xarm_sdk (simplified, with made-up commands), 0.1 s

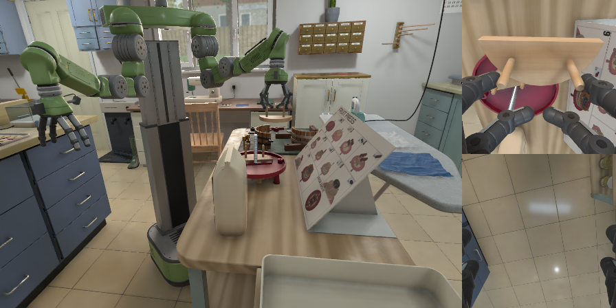R 394 -547 216, 0 0 -100, 84 55 0, 126, tips 18 -74 147, 18 74 147, -18 74 147, -18 -74 147. L 611 187 256, 10 -13 -99, 76 65 0, 75, tips 18 46 146, 18 -44 146, -18 -12 143, -18 12 143. Base. Camera 1333 -580 462, -75 55 -37, 60 80 -3
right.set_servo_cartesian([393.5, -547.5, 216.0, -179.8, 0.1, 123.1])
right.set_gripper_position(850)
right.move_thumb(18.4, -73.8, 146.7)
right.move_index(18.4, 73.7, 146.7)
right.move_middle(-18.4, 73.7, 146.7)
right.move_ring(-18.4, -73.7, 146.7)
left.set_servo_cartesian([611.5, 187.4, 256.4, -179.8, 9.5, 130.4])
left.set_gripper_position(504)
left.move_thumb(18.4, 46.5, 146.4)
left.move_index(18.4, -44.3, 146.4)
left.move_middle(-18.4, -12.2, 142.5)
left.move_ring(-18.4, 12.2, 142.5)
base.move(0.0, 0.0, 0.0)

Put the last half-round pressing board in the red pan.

right.set_servo_cartesian([393.3, -547.5, 216.0, -179.8, 0.1, 123.1])
right.move_index(18.4, 73.6, 146.7)
right.move_middle(-18.4, 73.6, 146.7)
left.set_servo_cartesian([637.0, 137.6, 267.7, -179.8, 10.2, 134.4])
left.set_gripper_position(404)
left.move_thumb(18.4, 31.7, 145.4)
left.move_index(18.4, -22.9, 143.5)
left.move_middle(-18.4, -11.5, 141.9)
left.move_ring(-18.4, 11.5, 141.9)
